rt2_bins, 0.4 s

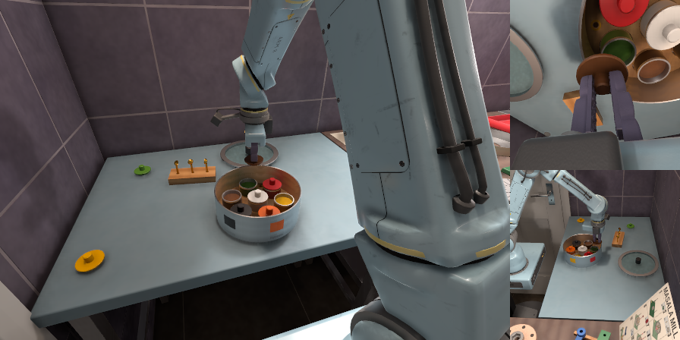R 529 41 118, 0 0 -100, -97 23 0, 14. Camera 17 188 402, 81 -24 -53, -28 -96 0

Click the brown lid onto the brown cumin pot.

0 91 176 115 128 127 130 255
